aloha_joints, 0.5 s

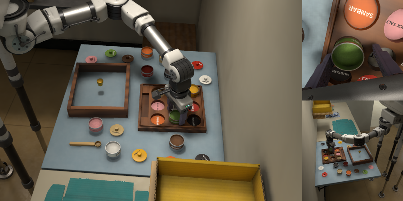R joints -25 94 101 89 85 79 93, 772 -177 42, 0 0 -100, -41 91 0, 70. Torso joints 659. Base. Camera 573 -955 1026, 9 65 -75, 99 -11 2
[-0.440, 1.648, 1.760, 1.552, 1.485, 1.384, 1.624, 0.63, 0.659, 0.000, 0.000, 0.000]

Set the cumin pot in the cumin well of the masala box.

[-0.319, 1.690, 1.713, 1.495, 1.437, 1.435, 1.563, 0.64, 0.659, 0.000, 0.000, 0.000]
